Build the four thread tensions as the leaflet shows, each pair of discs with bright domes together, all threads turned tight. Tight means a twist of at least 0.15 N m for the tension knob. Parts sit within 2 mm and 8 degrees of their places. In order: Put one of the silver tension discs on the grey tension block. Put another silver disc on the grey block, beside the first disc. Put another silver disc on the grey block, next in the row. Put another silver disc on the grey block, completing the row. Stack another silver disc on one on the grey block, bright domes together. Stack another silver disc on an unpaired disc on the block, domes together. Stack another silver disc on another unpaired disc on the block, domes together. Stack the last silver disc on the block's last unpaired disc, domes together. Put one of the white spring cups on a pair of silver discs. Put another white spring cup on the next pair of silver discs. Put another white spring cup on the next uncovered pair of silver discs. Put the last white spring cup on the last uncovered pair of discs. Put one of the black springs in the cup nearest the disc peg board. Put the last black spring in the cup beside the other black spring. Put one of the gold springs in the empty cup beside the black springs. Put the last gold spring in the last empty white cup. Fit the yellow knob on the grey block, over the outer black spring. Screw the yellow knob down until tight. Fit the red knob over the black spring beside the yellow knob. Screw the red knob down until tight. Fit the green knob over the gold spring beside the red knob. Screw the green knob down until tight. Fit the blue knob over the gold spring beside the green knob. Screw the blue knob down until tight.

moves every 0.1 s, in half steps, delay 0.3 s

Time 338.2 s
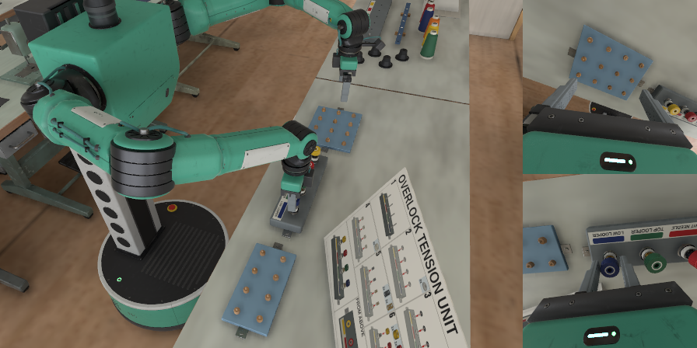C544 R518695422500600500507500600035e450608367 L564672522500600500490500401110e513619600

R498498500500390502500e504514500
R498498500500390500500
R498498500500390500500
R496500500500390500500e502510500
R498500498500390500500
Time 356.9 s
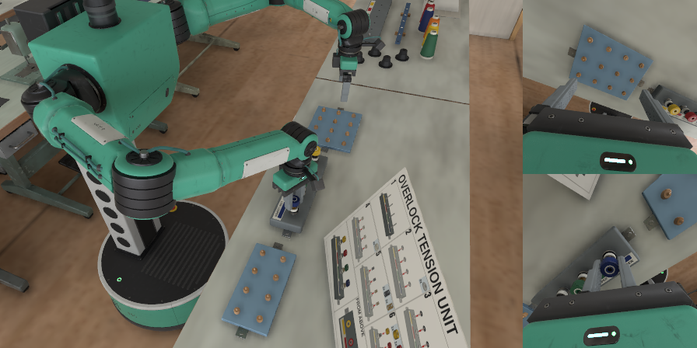C544 R518696422500600500411500454028e449616365 L564673522500600500490500401110e513618600

R496498500500610498500
R496498500500610498500e504490506
R496498500500610498500
R496498500500610498500
R496498500500610498500e504488506
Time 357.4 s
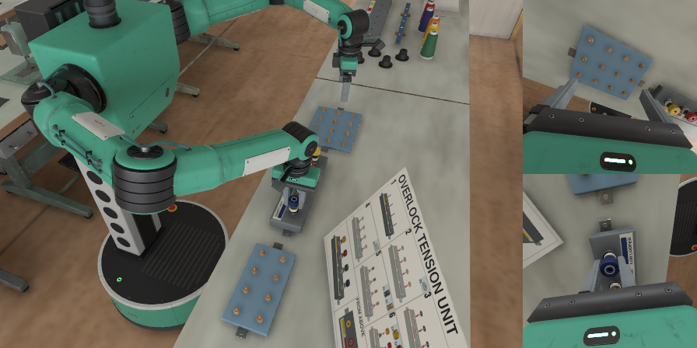C544 R518696422500600500415499552028e449613366 L564673522500600500490500401110e513618600

R496498500500610498500
R496498502500610500500
R496498502500610500500
R496498502500610500500e505488508
R494498502500610500500
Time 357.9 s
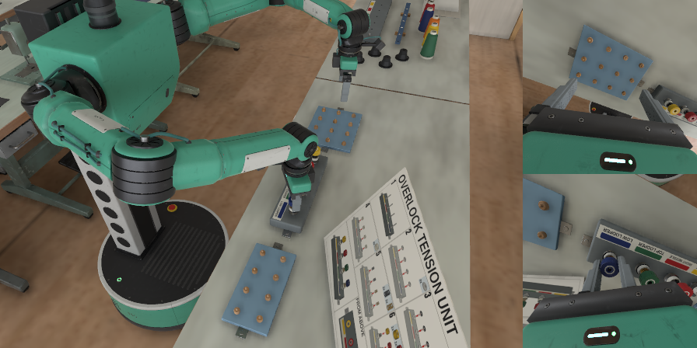C544 R519696422500600500501500600028e450609367 L564672522500600500490500401110e513619600

R496498502500610498500
R496498502500610498500e507484513
R496498502500610500500
R496498504500610500500
R496498504500610498500
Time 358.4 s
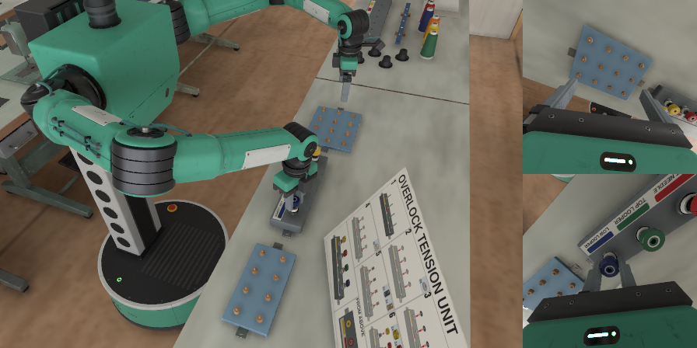C544 R518696421500600500586500550028e450605368 L564673522500600500490500401110e513618600

R496498504500610498500e507482515
R498498504502602498510
R498498504500564498507
R498498504500524498500
R498498500500504500500
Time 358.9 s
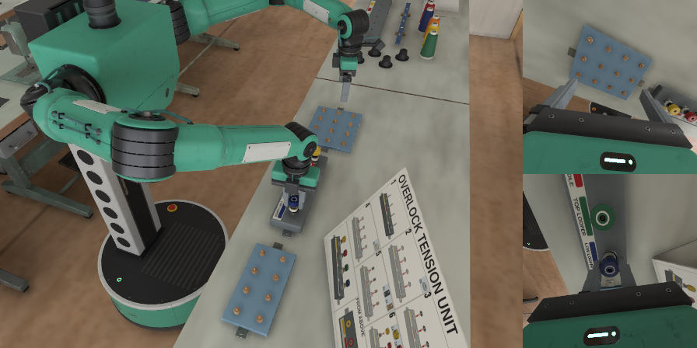C544 R518696421500600500589500454029e451600371 L564672522500600500490500401110e513618600

hold
R496498498
hold
hold
hold
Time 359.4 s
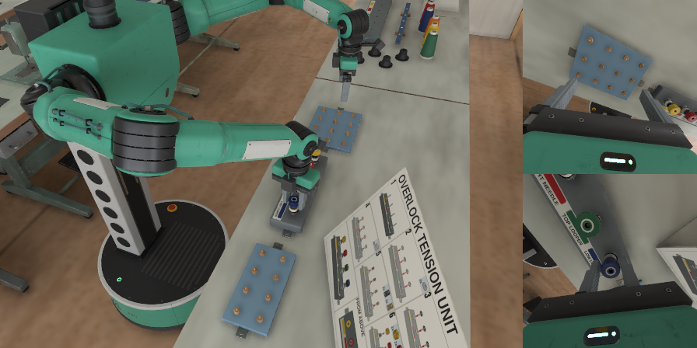C544 R518696422500600500583500444035e451600372 L564672522500600500490500401110e513618600

R498498498500456500500
R498498498500414500500
R498500500500398500500
R496500500500396500500
R496498500500396500500e500518494
R498498500500398500500
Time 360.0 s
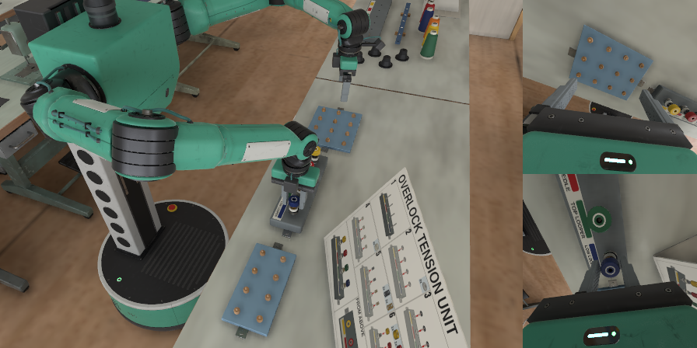C544 R518696422500600500598500482035e451603370 L564672522500600500490500401110e513618600

R498498500500398500500
R498500498500396500500
R498500498500396500500
R496498498498396500500e502514498
R496498500500396500500
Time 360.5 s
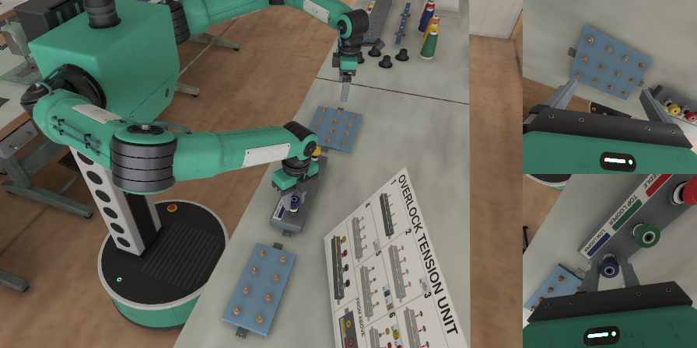C544 R518696422500600500570500571035e450607367 L564672522500600500490500401110e513618600

R498498502500396500500
R498500498500398500500
R498498498500398500500e502508500
R496498500500396502500
R496498502500396500500
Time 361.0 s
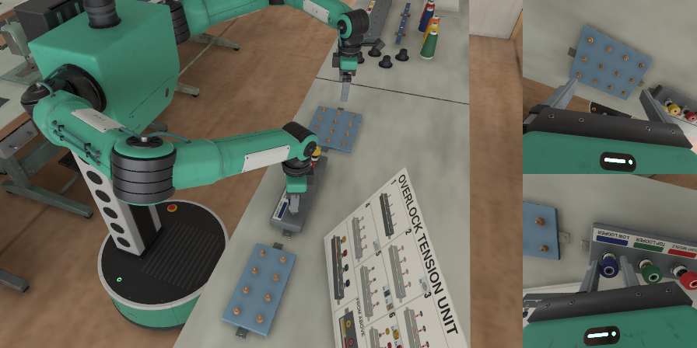C544 R518696422500600500481500598035e449611366 L564672522500600500490500401110e513618600

R498500500500396500500
R498498498500396500500
R498498498500396500500
R496498500500396500500e502510500
R496498500500398500500
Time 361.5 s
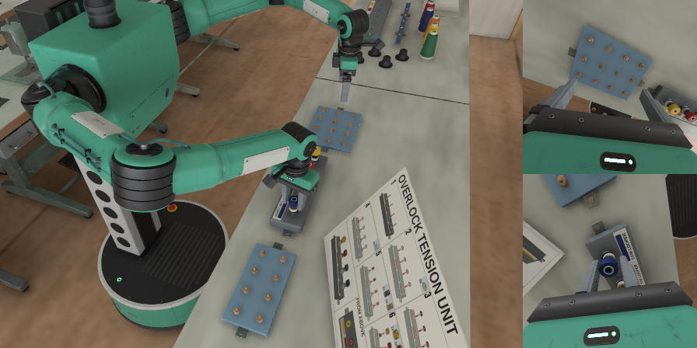C544 R518696422500600500408500539035e449614365 L564672522500600500490500401110e513618600

R498498500500398500500
R498500498498396502500
R498498498498396502500e506506504
R498498500500396500500
R496498500500396500500
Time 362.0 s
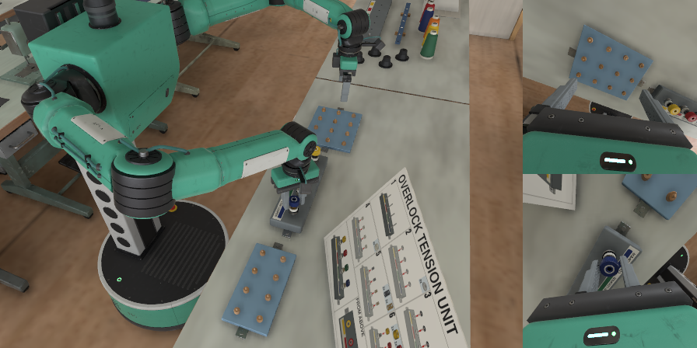C544 R518696422500600500415500447035e449616364 L564672522500600500490500401110e513619600

R496500500500396502500
R498500500500404502500
R498498500500440500500e502500502
hold
R498496500500496500500
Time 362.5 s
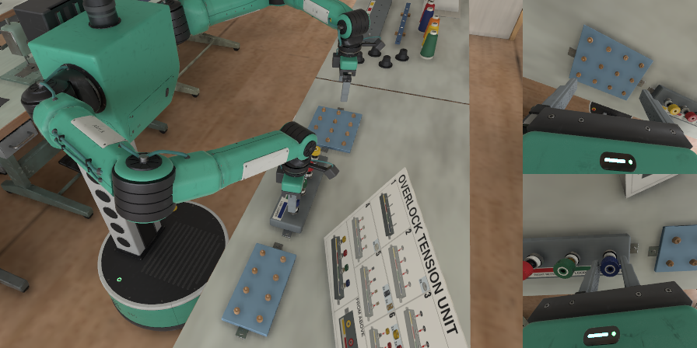C544 R518696422500600500496500400035e449618364 L564672522500600500490500401110e513618600

R498498500500500500495
hold
R496500500500500500495
hold
R496500502500500500495
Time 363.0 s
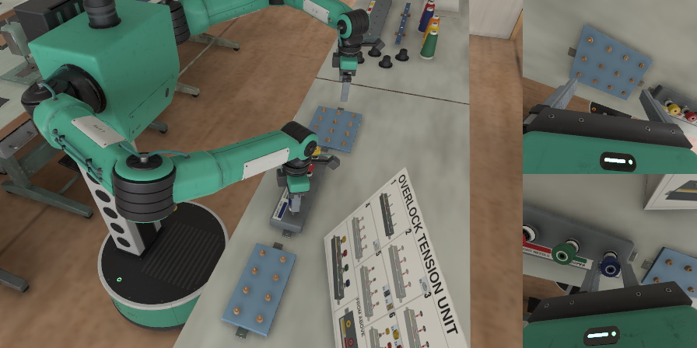C544 R518696422500600500514500401030e449617364 L564672522500600500490500401110e513618600

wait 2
R496500502500544500500
R496500502500588500500
R496500500500604498500
R496500500500604498500e504494504
R496500500500604498500
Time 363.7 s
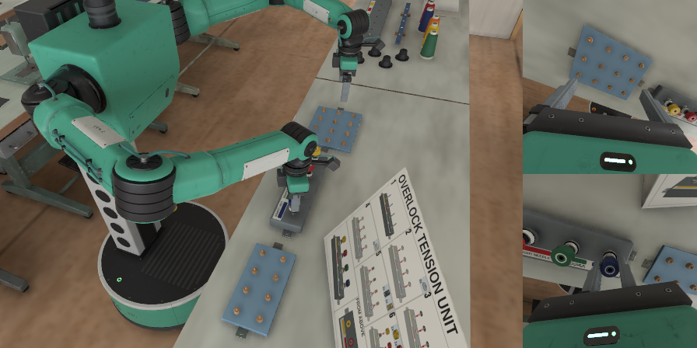C544 R518696422500600500492500400028e449617364 L564672522500600500490500401110e513618600

R496500500500606498500
R496500500502606498500e504494504
R496500500502606498500
R496500500500604498500
R496500500500604498500
